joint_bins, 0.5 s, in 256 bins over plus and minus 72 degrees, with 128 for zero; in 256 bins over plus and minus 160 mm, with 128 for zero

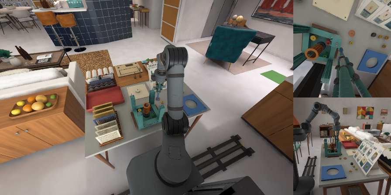R joints 30 -12 30 96 -16 62 -94, 566 -192 226, 2 0 -100, 86 -51 1, 12. Torso joints 800. Base. Camera 13 139 853, 62 -25 -74, -37 -93 0

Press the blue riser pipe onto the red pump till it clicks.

118 123 127 141 132 114 148 0 128 128 128 128
